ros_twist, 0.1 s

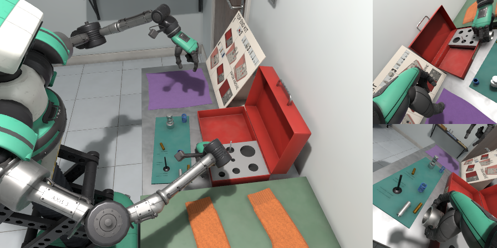R 544 -66 33, -7 1 -100, 1 100 0, 49, tips 15 14 124, 24 77 126, 6 78 126, -10 41 66, -22 40 59. L 546 300 194, 0 0 -100, -86 51 0, 28, tips 15 -17 125, 15 -77 126, 6 -43 74, -10 -40 66, -21 -39 60. Base. Camera 448 -660 836, 6 71 -70, 99 -12 -3

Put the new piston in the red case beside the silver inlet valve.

right_twist: {linear: {x: 0.000, y: 0.000, z: 0.000}, angular: {x: 0.00, y: 0.00, z: 0.00}}
right_gripper: {position: 0.032}
right_thumb: {thumb_x: 0.009, thumb_y: 0.097, thumb_z: -0.019}
right_index: {index_x: 0.000, index_y: -0.043, index_z: 0.000}
right_middle: {middle_x: 0.000, middle_y: -0.053, middle_z: -0.009}
right_ring: {ring_x: 0.000, ring_y: 0.001, ring_z: -0.025}
right_little: {little_x: 0.000, little_y: 0.000, little_z: -0.020}
left_twist: {linear: {x: 0.000, y: 0.000, z: 0.000}, angular: {x: 0.00, y: 0.00, z: 0.00}}
left_gripper: {position: 0.028}
left_thumb: {thumb_x: 0.000, thumb_y: 0.000, thumb_z: 0.000}
left_index: {index_x: 0.000, index_y: 0.000, index_z: 0.000}
left_middle: {middle_x: 0.000, middle_y: 0.000, middle_z: 0.000}
left_ring: {ring_x: 0.000, ring_y: 0.000, ring_z: 0.000}
left_little: {little_x: 0.000, little_y: 0.000, little_z: 0.000}
cmd_vel: {linear: {x: 0.000, y: 0.000}, angular: {z: 0.00}}
